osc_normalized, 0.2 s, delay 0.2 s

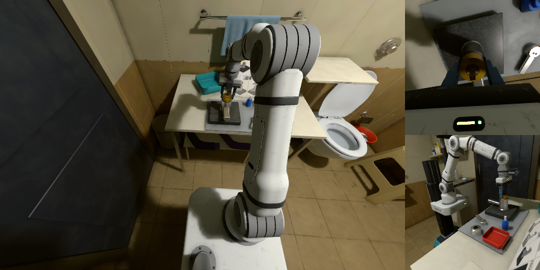R 631 58 143, 0 0 -100, -12 -99 0, 49. Base. Camera -3 155 622, 59 4 -80, 7 -100 0

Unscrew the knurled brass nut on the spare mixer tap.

[0.000, 0.000, -0.003, -0.001, 0.003, 0.002, -0.17, 0.000, 0.000, 0.000]
